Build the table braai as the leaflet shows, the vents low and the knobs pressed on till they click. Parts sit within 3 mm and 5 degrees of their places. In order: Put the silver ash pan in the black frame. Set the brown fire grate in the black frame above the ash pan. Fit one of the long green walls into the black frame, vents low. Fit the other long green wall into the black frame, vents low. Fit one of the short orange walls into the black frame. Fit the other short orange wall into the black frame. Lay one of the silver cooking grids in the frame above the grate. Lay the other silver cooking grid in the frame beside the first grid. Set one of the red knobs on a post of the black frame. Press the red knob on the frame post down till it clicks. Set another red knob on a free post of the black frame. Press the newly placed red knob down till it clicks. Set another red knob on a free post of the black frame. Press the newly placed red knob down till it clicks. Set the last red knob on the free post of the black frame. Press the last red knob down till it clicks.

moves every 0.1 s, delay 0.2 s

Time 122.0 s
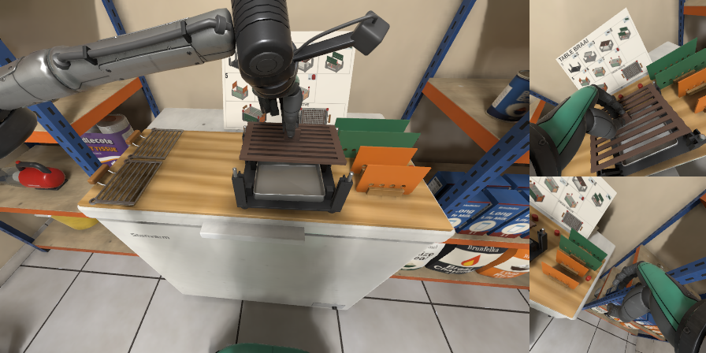C546 R602531319499600500510501599036t515521624i524572625m506573625r490541566l479539560e624513219 L512550339516598508493509401000t515462623i524446625m506446625r490457556l478459551e418521303 E505536

L500500499
L500503500501500499500
L500506499501499499500
L499509499
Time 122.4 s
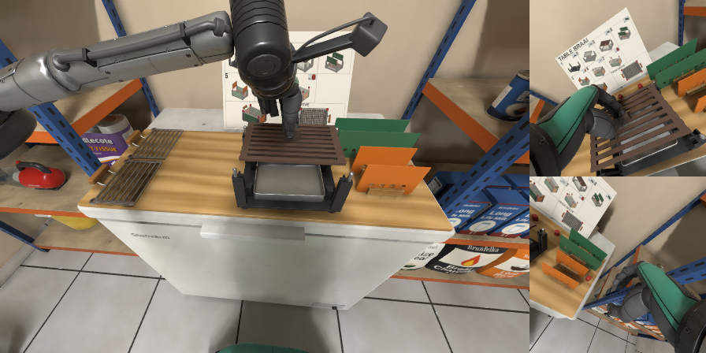C546 R602531319499600500510501599036t515521624i524572625m506573625r490541566l479539560e624513219 L512551340517598508493509401000t515462623i524446625m506446625r490457556l478459551e418521303 E505536

L499511499500500499500e497504499
L499511499e496504499
L500511499e498505500
L500514499e499506500
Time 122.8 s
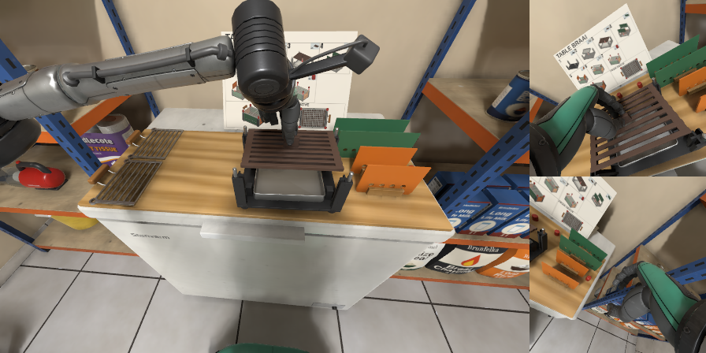C546 R602531319499600500510501599036t515521624i524572625m506573625r490541566l479539560e624513219 L512556340518598508494510401000t515462623i524446625m506446625r490457556l478459551e417523303 E505536

L500516499e499508500
L499518499e499509500
L499520498e498509500
L500516499e499506500
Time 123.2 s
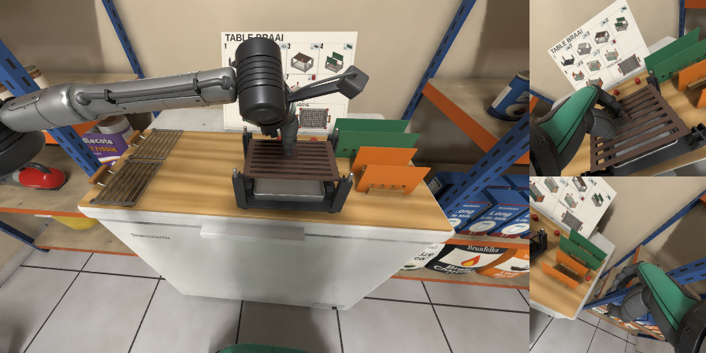C545 R602531319499600500510500599036t515521624i524572625m506573625r490541566l479539560e624513219 L512563340518598509494510401000t515462623i524446625m506446625r490457556l478459551e416526303 E505536

L500512499e500505500
L499507499e498504499
L499502499e499502499
L500499499
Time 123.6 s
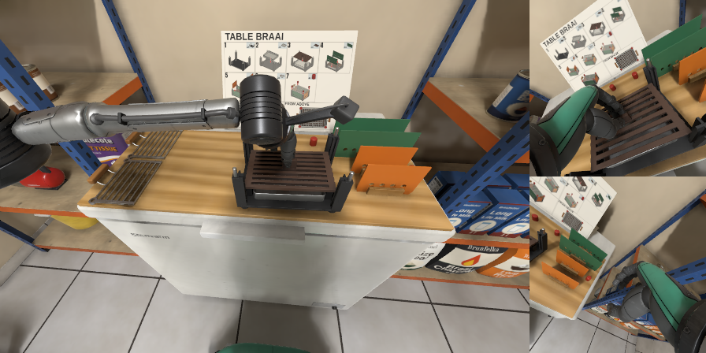C546 R602531318499600499510501599036t515521624i524572625m506573625r490541566l479539560e624512219 L512571340518598508494510401000t515462623i524446625m506446625r490457556l478459551e416530303 E505536

hold
hold
L500500499t506457473i494525486m497523486
Lt501484494i498509496m499508496
L500499499t500501500i500499500m500499500
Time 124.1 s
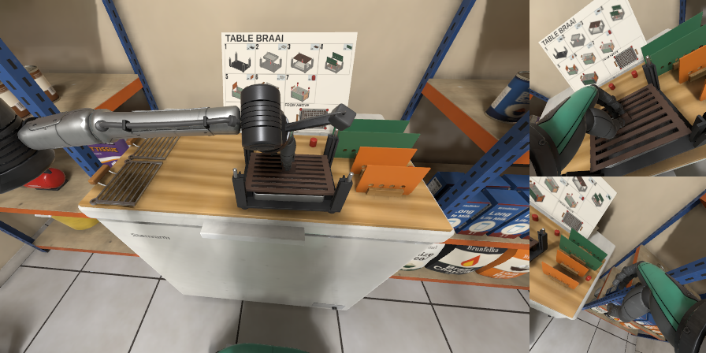C545 R602531319499600500510501599036t515521624i524572625m506573625r490541566l479539560e624513219 L512573340518598509494510401000t515462623i524446625m506446625r490457556l478459551e416531303 E505536

L500498499t500501500i500499500
L499495500t500501500i500498500m500499500
L497490500500499500500t500501499m500498499
L491483503500496500500t500504499i500495499m500494499r500501501l500501501
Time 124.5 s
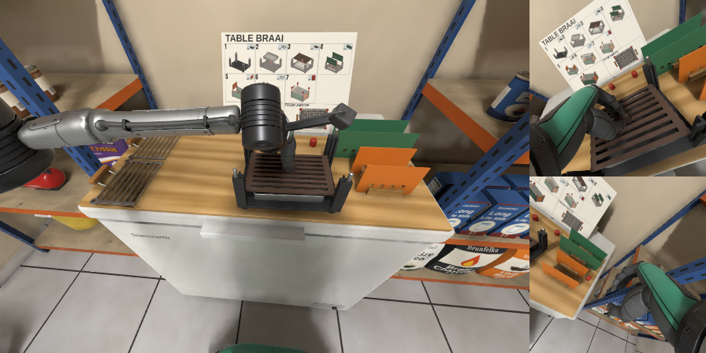C545 R602531319499600500510501599036t515521624i524572625m506573625r490541566l479539560e624513219 L512572340518598509494510401005t515465624i524444625m507444626r490457556l478459551e416531303 E505536

L484476507500493501500t500510500i500489500m500489500r500501502
L474471511499489501500t500514501i500484500m500485500r500502506l500501504e491484495
L465470514498485502500t500516501i500482500m500484500r500501504e487482493
L459472516498483502500i500488500r500502504l501501506
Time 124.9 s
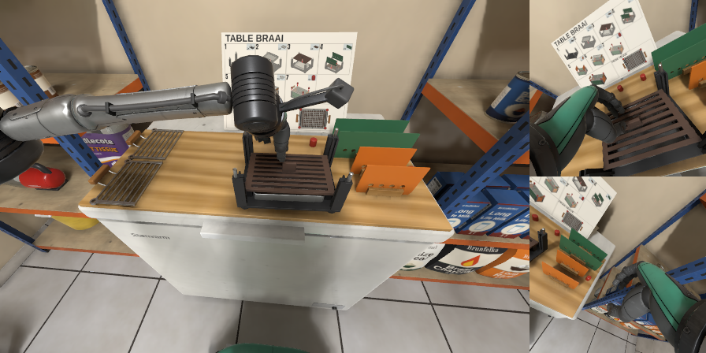C545 R602531319499600500510500599036t515521624i524572625m506573625r490541566l479539560e624513219 L507564342517598510501510400020t515471623i524436625m507436625r490458557l478459552e414528302 E505536

L457476518498483502500m500494500r500502503
L455484519498482502500r500501503l501501504
L452492520498482502500r500500502
L451496521498482502500r500500502e485496490
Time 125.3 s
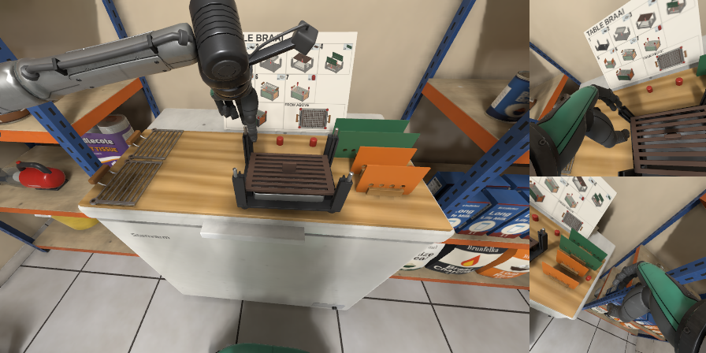C545 R602531319499600500510500599036t515521624i524572625m506573625r490541566l479539560e624513219 L489553349512599510525507404047t515484624i524422625m507422625r490461563l478461558e408522299 E505536

L450499521498482502500r500499502
L450501520498482502500
L450504520497483501500
L451508521497483501500
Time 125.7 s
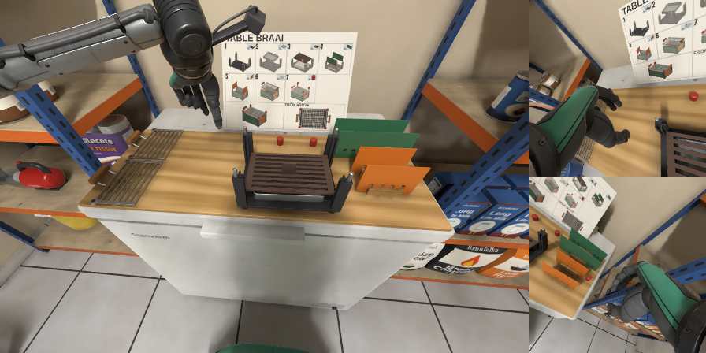C545 R602531319499600500510500599036t515521624i524572625m506573625r490541566l479539560e624513219 L468552359507599510550505414048t515485624i524422625m507422625r490460565l479461559e402521295 E505536

L451511521498482501500e492503494
L452514520498482500500e494501495
L452515520498482500500
L452516520498482500500
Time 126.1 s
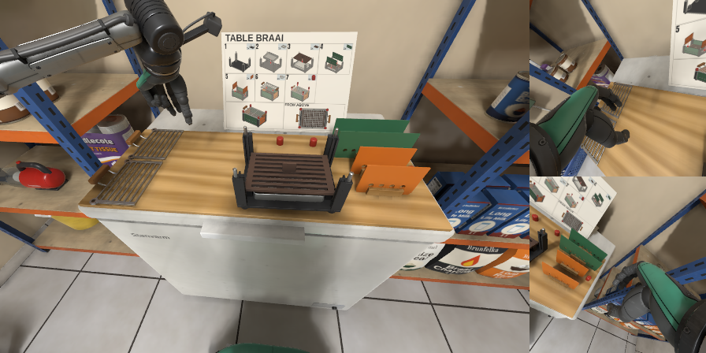C545 R602531319499600500510500599036t515521624i524572625m506573625r490541566l479539560e624513219 L447556368505600507571502429048t515485624i524422625m507422625r490460566l479461559e398523292 E505536

L452516520498482500500
L452515520498483500500
L452516520498483500500
L452516520498482500500
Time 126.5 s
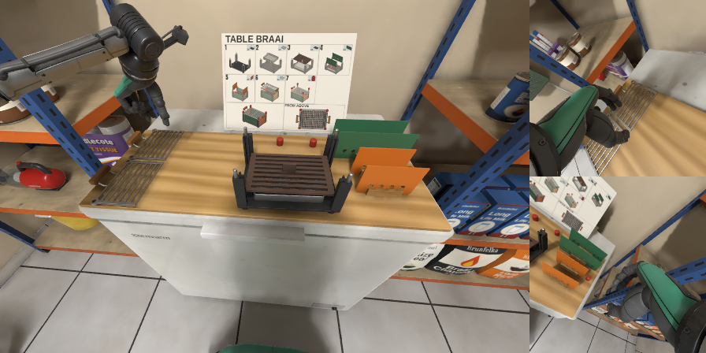C545 R602531319499600500510500599036t515521624i524572625m506573625r490541566l479539560e624513219 L426563377504600504587498451048t515485624i524422625m507422625r490460566l479461559e397526292 E505536

L452515520498482501500e516501512
L456515519498484501500
L460514518498486500500
L470514513499489500500
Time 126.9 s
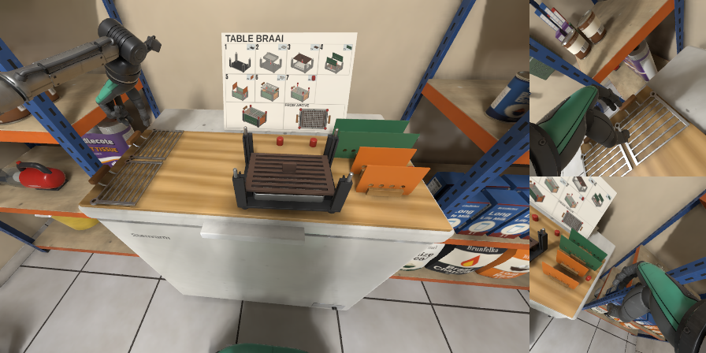C545 R602531319499600500510500599036t515521624i524572625m506573625r490541566l479539560e624513219 L405570385504600501597497475048t515485624i524422625m507422625r490460566l479461559e402527295 E505536

L481513508500493501500
L492509504500497501500
L498506502
hold
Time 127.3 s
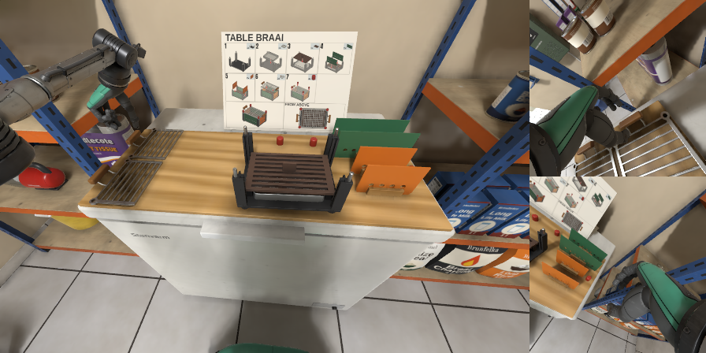C545 R602531319499600500510500599036t515521624i524572625m506573625r490541566l479539560e624513219 L394576390504600499599496489048t515485624i524422625m507422625r490460566l479461559e412529301 E505536

L501501500501500500500
hold
hold
L500499500
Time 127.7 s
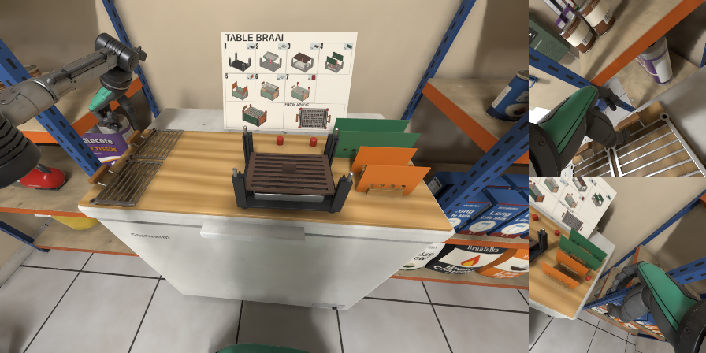C545 R602531319499600500510500599036t515521624i524572625m506573625r490541566l479539560e624513219 L393577390504600500599496489048t515485624i524422625m507422625r490460566l479461559e413530302 E505536

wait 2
R501500500
R503502500501502501500
R506504500501503503500e502509499
R507506501501503504500e502509498
R508507502501504504500e502510499
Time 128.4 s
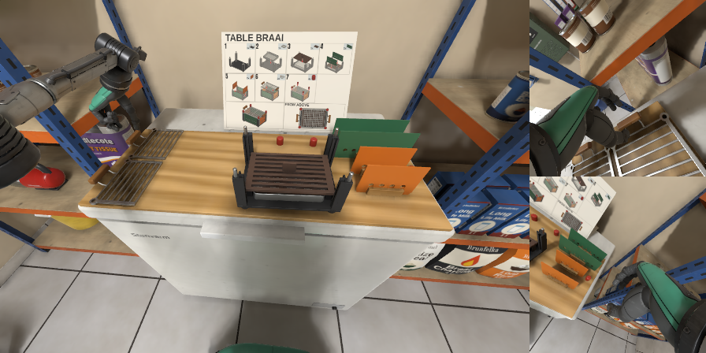C545 R603531319499600500511500599036t515521624i524572625m506573625r490541566l479539560e625514219 L394577390504600500599496489048t515485624i524422625m507422625r490460566l479461559e413530301 E505536

R507509503501504504500e502513501
R506511505501504505500e503518502
R504513507502504506500e503520504
R501513509502504506500e503518506
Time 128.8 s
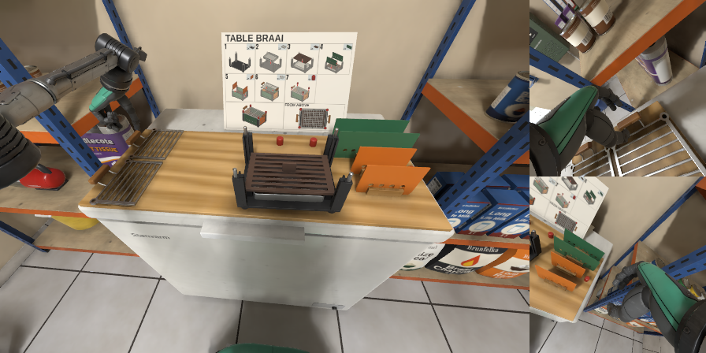C545 R605534320493600502517499599036t515521624i524572625m506573625r490541566l479539560e625518219 L394577390504600500599496489048t515485624i524422625m507422625r490460566l479461559e413530302 E505536

R496514512502503505500
R491514515501502505500e502519515
R486513518501501504500e500518519 Le500499500
R481510520502499503500e499514522
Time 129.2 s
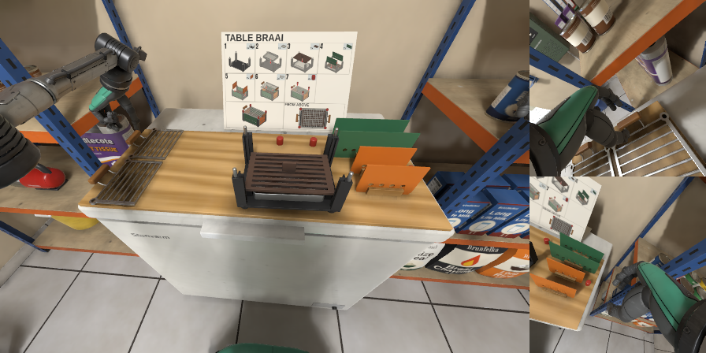C545 R605540324485599505522498598036t515521624i524572625m506573625r490541566l479539560e626526222 L394577390504600500599496489048t515485624i524422625m507422625r490460566l479461559e413530302 E505536

R476508521502498502500e498510523
R473505522501498501500e497506525
R471502522502498499500e495501528
R469501521502497497500e495498526
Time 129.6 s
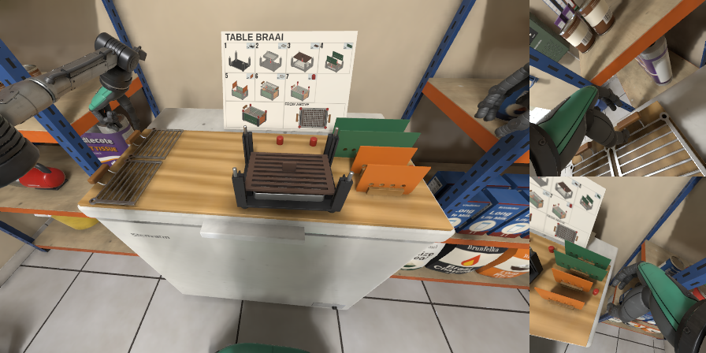C546 R598545332479598507521498598036t515521624i524572625m506573625r490541566l479539560e626533231 L394577390504600500599496489048t515485624i524422625m507422625r490460566l479461559e413530301 E505536

R469498519502497496500e494493525
R471496518502497495500e493491525
R473494516503497494500e493488522
R476495513503497493500e493487519
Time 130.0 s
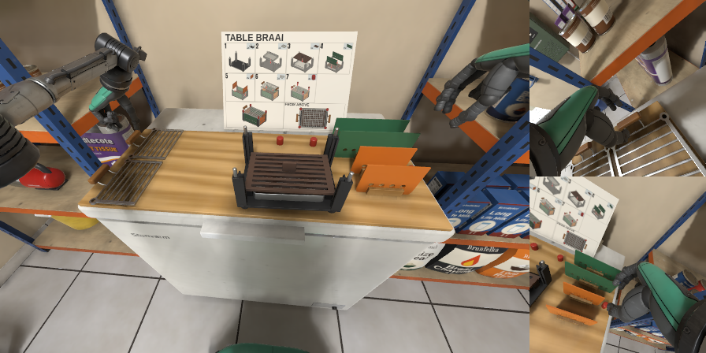C545 R585545342483598508517495598036t515521624i524572625m506573625r490541566l479539560e624532242 L394577390504600500599496489048t515485624i524422625m507422625r490460566l479461559e413530301 E505536

R480493511503498493500e493486516
R484493510503499493500e493486514
R487493508502499494500e494487511
R490495505502499495500e495489508
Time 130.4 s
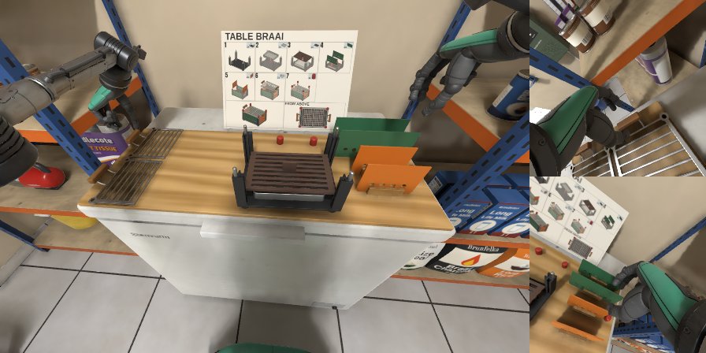C546 R575543348492599511513490599036t515521624i524572625m506573625r490541566l479539560e621526251 L394577390504600500599496489048t515485624i524422625m507422625r490460566l479461559e413529301 E505536

R492496504502500496500e497490504
R495497503502500497500e497493504
Re499496501
hold
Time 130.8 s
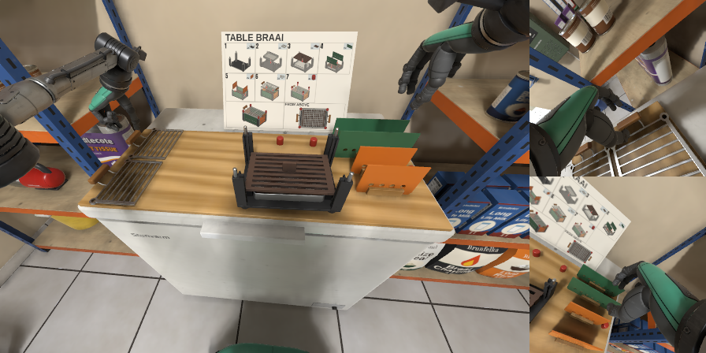C545 R571541351500599514511486598036t515521624i524572625m506573625r490541566l479539560e619522255 L393577390504600500599496489048t515485624i524422625m507422625r490460566l479461559e413530301 E505536

R500499499500500500500
hold
R500499500
R500500502
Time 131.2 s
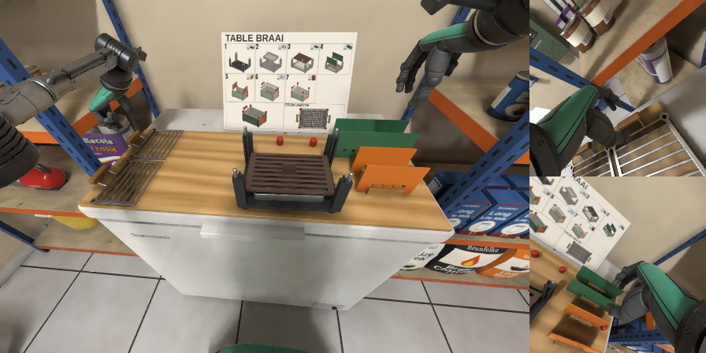C545 R570541352501599515511485598036t515521624i524572625m506573625r490541566l479539560e618521255 L393577390504600500599496489048t515485624i524422625m507422625r490460566l479461559e413530302 E505536

R501504506
R502509512
R504516523
R506522532
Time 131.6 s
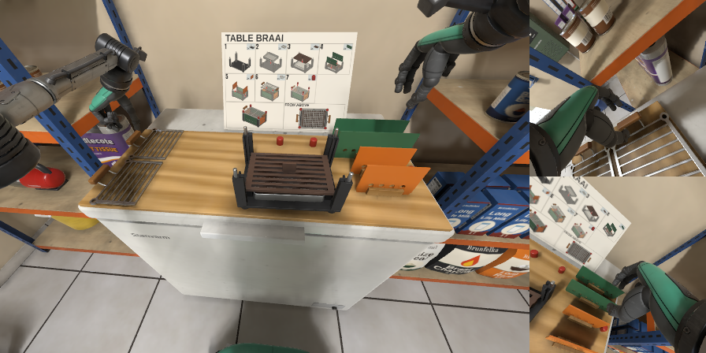C545 R570542353501599515511485598036t515521624i524572625m506573625r490541566l479539560e618521256 L394577390504600500599496489048t515485624i524422625m507422625r490460566l479461559e413530302 E505536

R507526539
R507528541
R506529538500500499500
R506526533e486506518
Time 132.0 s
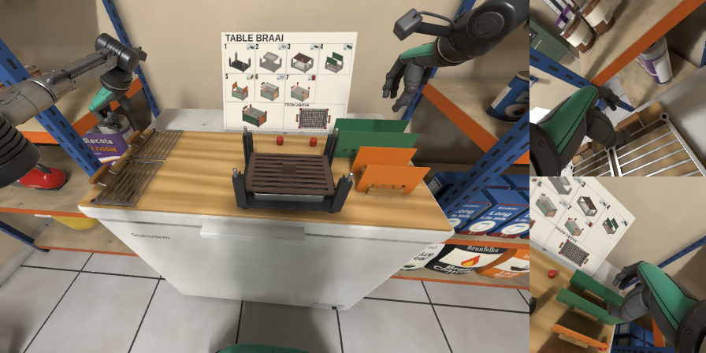C545 R573551368501599514510486598036t515521624i524572625m506573625r490541566l479539560e614524263 L394577390504600500599496489048t515485624i524422625m507422625r490460566l479461559e413530302 E505536

R504521524e489504513
R503516514
R501510506
R501506501
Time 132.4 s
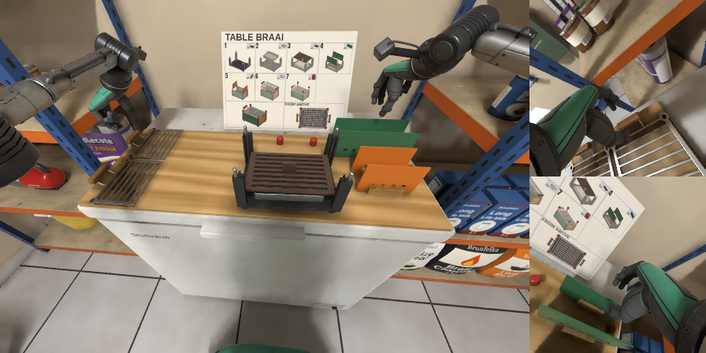C545 R575562380502599513510486599036t515521624i524572625m506573625r490541566l479539560e608526271 L393577390504600500599496489048t515485624i524422625m507422625r490460566l479461559e413530301 E505536

hold
hold
hold
hold
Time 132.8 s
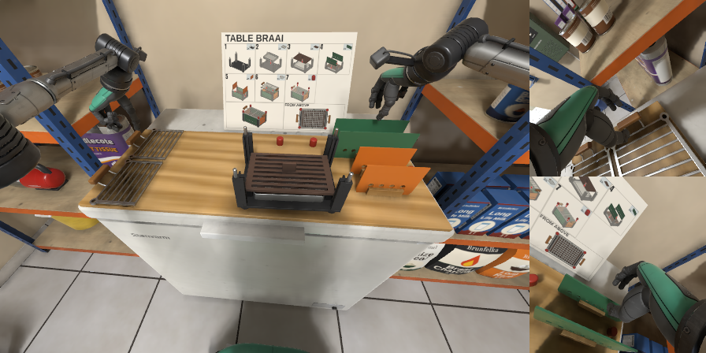C545 R575564381502599514510486598036t515521624i524572625m506573625r490541566l479539560e608528272 L394577390504600500599496489048t515485624i524422625m507422625r490460566l479461559e413530302 E505536

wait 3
R499502499t500503500i500497500m500496500
R497506498t500504500i500496500m500495500
R496512497501499500500t500504500i500496500m500495500
R497517498t500504500i500496500m500495500
R498520499i500496500m500495500
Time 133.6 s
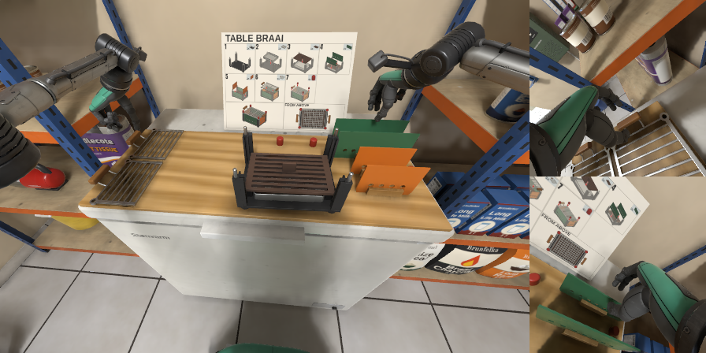C545 R575566380502599514510486598030t515524624i524569625m506569625r490541566l479539560e608528272 L394577390504600500599496489048t515485624i524422625m507422625r490460566l479461559e413530302 E505536

R498520499t500503500i500496500m500495500
R499514499t500503500i500496500m500495500
R500508499t500504500i500496500m500495500
R500502500i500495500m500495500
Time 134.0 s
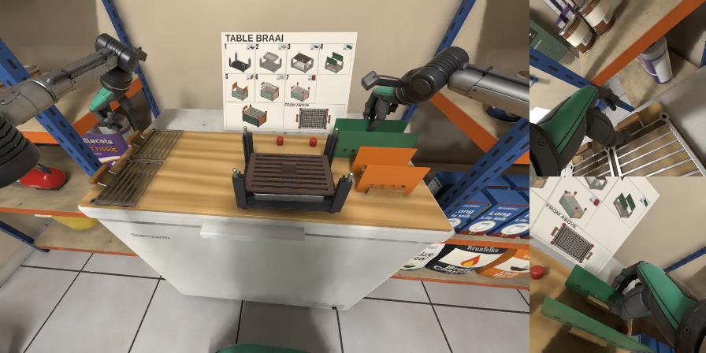C545 R574574380502599515510485598021t515528624i524564625m506563625r490541566l479539560e608531271 L394577390504600500599496489048t515485624i524422625m507422625r490460566l479461559e413530302 E505536

Rt499504500i500495500m500495500
Rt499504500i500495500m500495500
Rt500504500i500495500m500494500
Rt500504500i500495500m500495500
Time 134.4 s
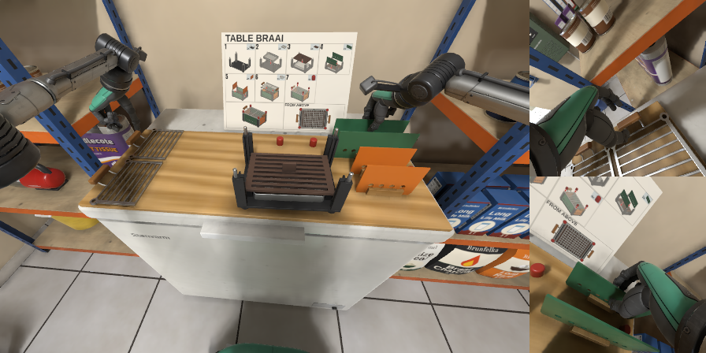C545 R574576380502599515510485598011t515532624i524559625m506557626r490541566l479539560e608532271 L394577390504600500599496489048t515485624i524422625m507422625r490460566l479461559e413530302 E505536

Rt500504500i500495500m500499499
Rt500504500i500495500
Rt500504500
Rt500501500i499498499m500499500
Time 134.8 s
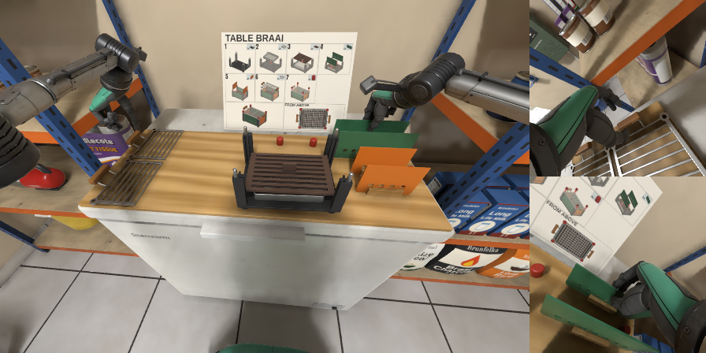C545 R574576380502599515510485598002t515537624i524553626m506553626r490541566l479539560e608532271 L394577390504600500599496489048t515485624i524422625m507422625r490460566l479461559e413530301 E505536

Rt503523490i496487494m499488494r500500499l500500499
Rt507542473i493476487m498478486r500500497l500500497
Rt510552457i491469480m498472479
Rt510551458r500500497l501500497
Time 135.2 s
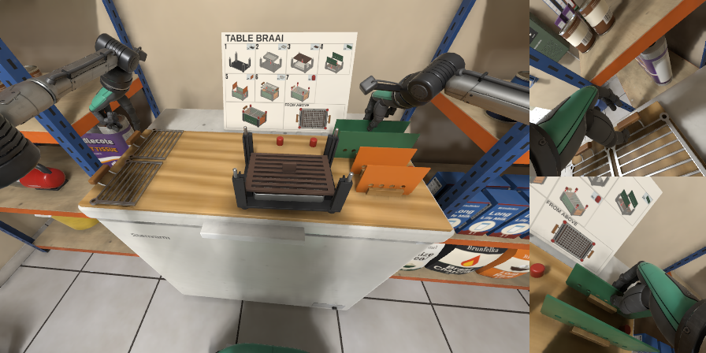C545 R574576380502599515510485598000t515540624i523552626m506552625r490541565l479539559e608532271 L394577390504600500599496489048t515485624i524422625m507422625r490460566l479461559e413530301 E505536

R500495499t510550459i491468480m497472479r500500497l501501498
R499491499l501501498
R495481498r500500497l500500498
R490473495l500500498e500488500
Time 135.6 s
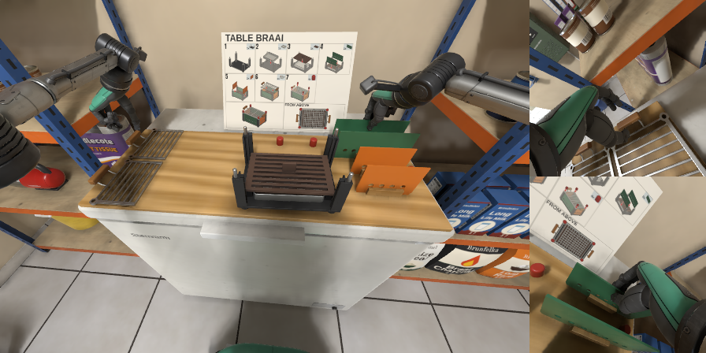C545 R574575380502599515510485598000t516541623i524552626m506552625r490540561l479540556e608532271 L394577390504600500599496489048t515485624i524422625m507422625r490460566l479461559e413530301 E505536

R480465491r500501497l500500498e498485502
R472463487e495485505
R464460486r500501498l500501498e493485506
R462462485e491483507
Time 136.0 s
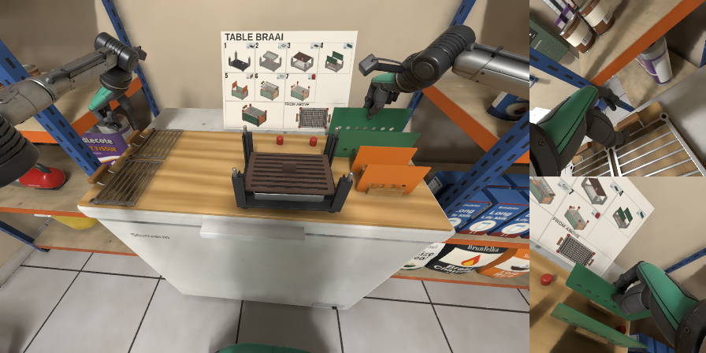C546 R568564377502599515510485598000t516541623i524552626m506552625r490541558l478540553e608528271 L393577390504600500599496489048t515485624i524422625m507422625r490460566l479461559e413530301 E505536

R460462484
R460461484r500501499l500501499
R458466482500499500500
R456471482
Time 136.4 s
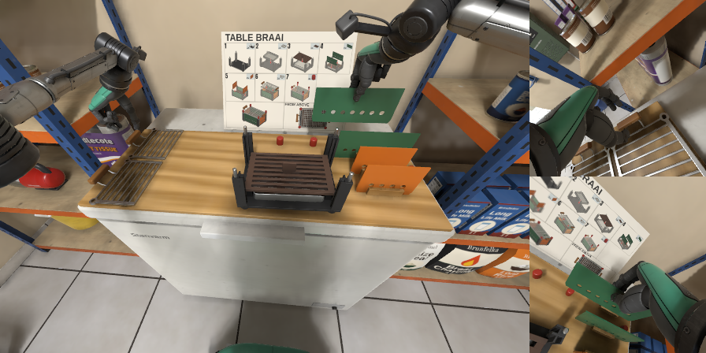C545 R552548371502599515510485598000t516541623i524552626m506552625r490541557l478541551e604521275 L393577390504600500599496489048t515485624i524422625m507422625r490460566l479461559e413530301 E505536

R453481481e480485512
R451489480
R451495480
R455500481499499500500
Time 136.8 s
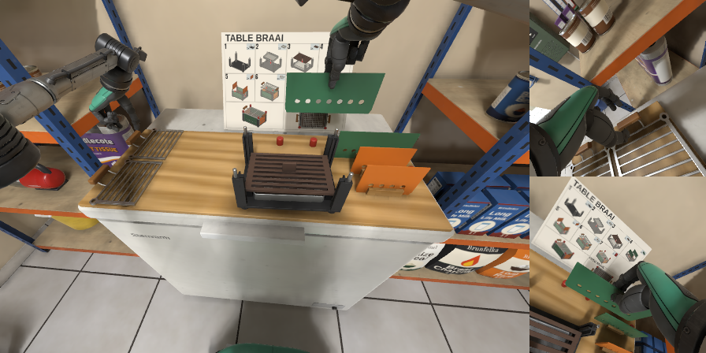C545 R532539364502599516509484598000t516541623i524552626m506552625r490542556l478542551e597515280 L393577390504600500599496489048t515485624i524422625m507422625r490460566l479461559e413530301 E505536

R465503486
R476504490e487496506
R488504494500500500500
R496503497
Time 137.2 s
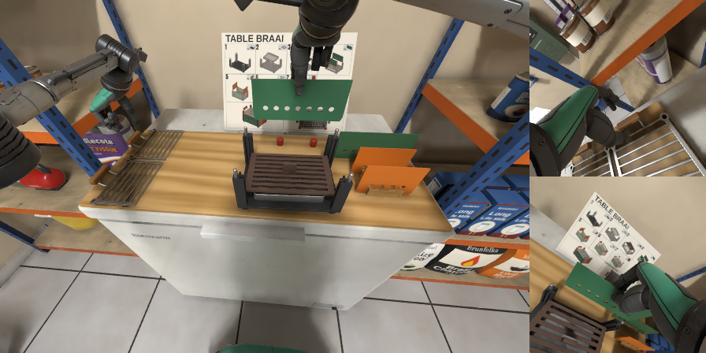C545 R515539357502599515508485599000t516541623i524552626m506552625r490542556l478542551e588513285 L394578390504600500599496489048t515485624i524422625m507422625r490460566l479461559e413530301 E505536

R500501499
Rt509549460r500501499
hold
hold
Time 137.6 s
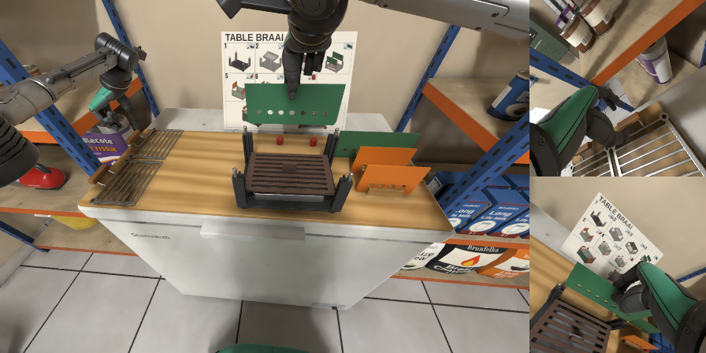C545 R513541356502599515508485599000t516541623i524552626m506552625r490542556l478542551e586512286 L394577390504600500599496489048t515485624i524422625m507422625r490460566l479461559e413530301 E505536

R500500500
R500502500501500500500
R500505500502499500500
R500507499
R500510499501499501500
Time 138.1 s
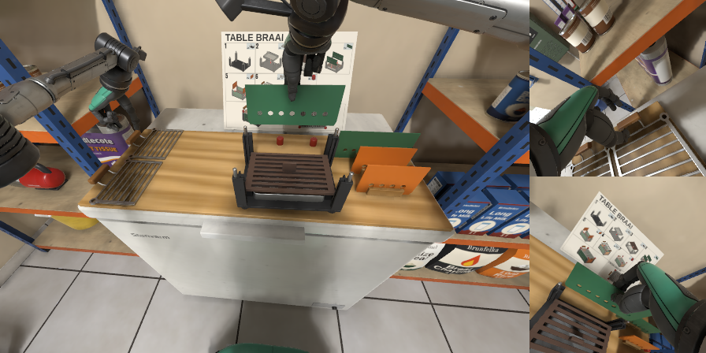C545 R513542356502599515508485598000t515541623i524552626m506552625r490543555l478542551e586513286 L393577390504600500599496489048t515485624i524422625m507422625r490460566l479461559e413530301 E505536

R500511499
R501511500501500500500
R500510500
R500509499
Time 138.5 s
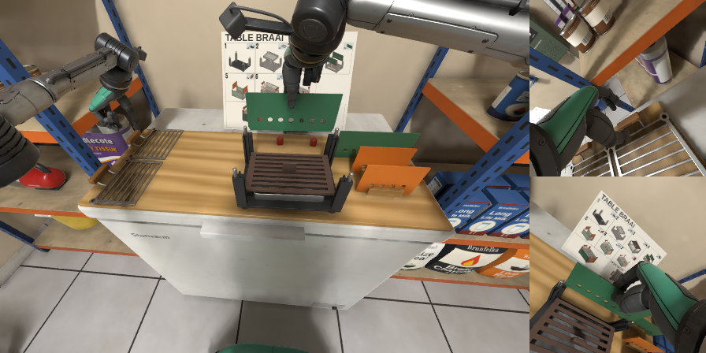C545 R513546356501599517507483598000t515541623i524552626m506552625r490543555l478542551e588515286 L394577390504600500599496489048t515485624i524422625m507422625r490460566l479461559e413530301 E505536

R500507499
R500504499
R500502499
hold
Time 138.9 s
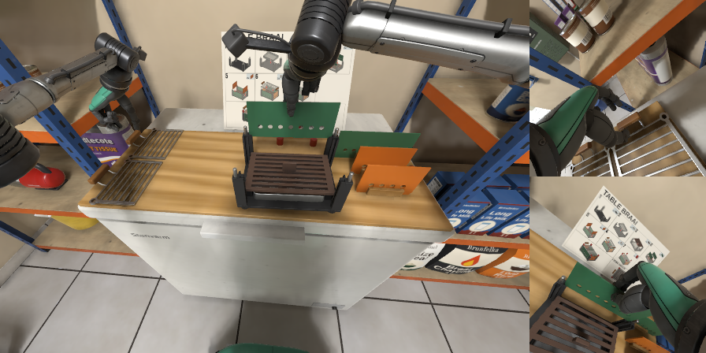C545 R513551357501598518507482598000t515541623i524552626m506552625r490543555l478542551e588518286 L394577390504600500599496489048t515485624i524422625m507422625r490460566l479461559e413530301 E505536

hold
Rt508549461i490468479
hold
R500499499
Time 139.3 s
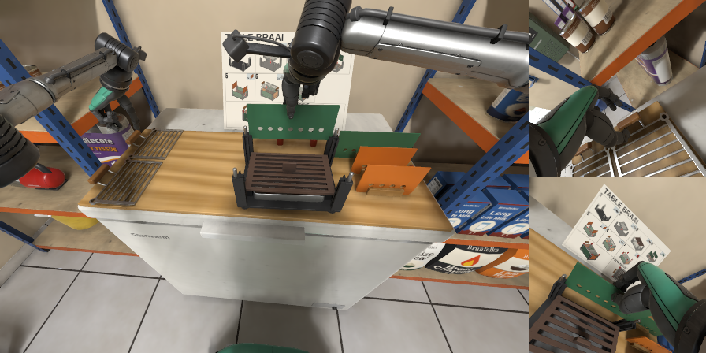C545 R513552357501598518507482598000t515541623i524552626m506552625r490543555l478542551e588518286 L394577390504600500599496489048t515485624i524422625m507422625r490460566l479461559e413530301 E505536

R500500500
R500503500499500500500
R500508499
R500514499e501503500
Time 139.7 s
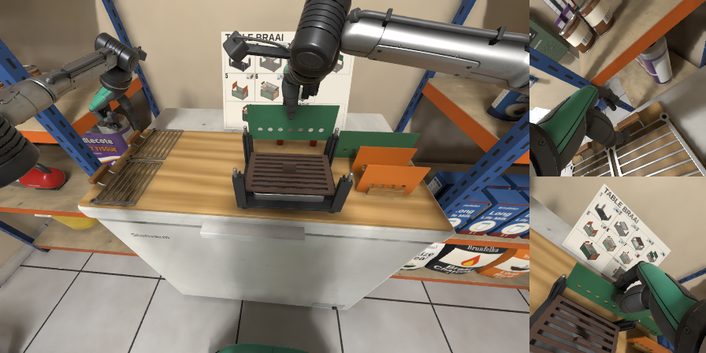C545 R513552357501598517507483598000t515541623i524552626m506552625r490543555l478542551e588518286 L394577390504600500599496489048t515485624i524422625m507422625r490460566l479461559e413530301 E505536

R500519499e502506500
R500521499e502508500
R500522499e503511500
R500521499e502508500
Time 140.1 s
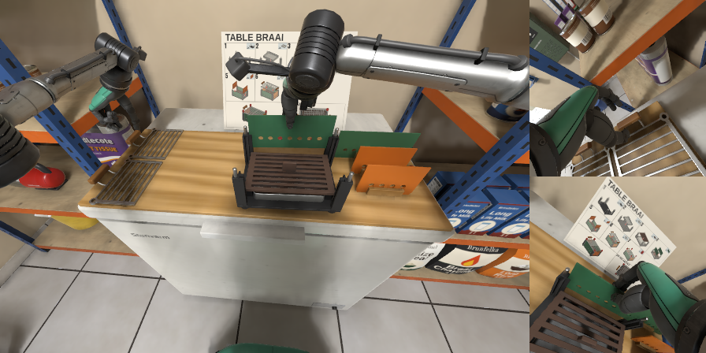C546 R513560356501599517507483598000t515541623i524552626m506552625r490543555l478542551e588520286 L394577390504600500599496489048t515485624i524422625m507422625r490460566l479461559e413530301 E505536

R500520499
R500515500
R500510499
R500505499
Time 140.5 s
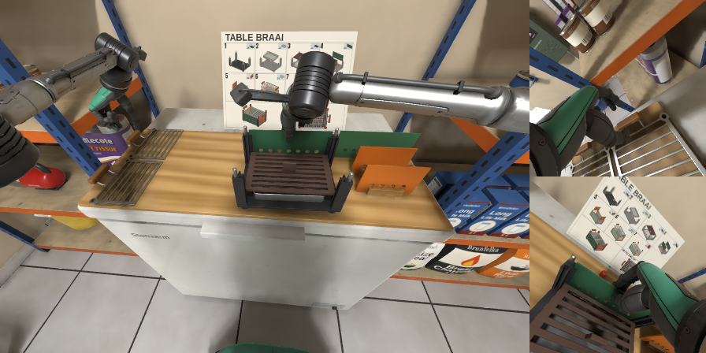C546 R513569356501599517507483598000t515541623i524552626m506552625r490543555l478542551e589524287 L394577390504600500599496489048t515485624i524422625m507422625r490460566l479461559e413530301 E505536

hold
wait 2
R500501500t503529486i495483492m498484491
Rt501500500i500499500m500499500
R500500499t500499500i500501500m500501500
